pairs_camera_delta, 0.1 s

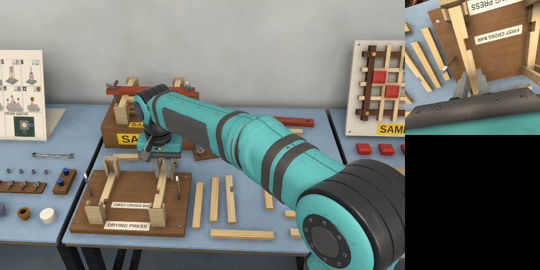R -107 103 1021, 2 78 63, -100 -3 6, 19. Camera 802, -2 -78 -63

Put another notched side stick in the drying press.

position x=+1 y=+28 z=+22 rotation rx=-0.1 ry=+0.0 rz=+0.0 grip=-8
